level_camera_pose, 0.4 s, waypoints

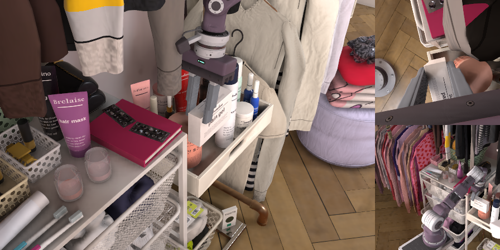R 26 578 716, -13 98 -17, -80 0 61, 34. Camera 798, 0 65 76, 100 0 0
R506644429487598483420500561034

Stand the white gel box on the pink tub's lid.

R499644435486598484420498560030
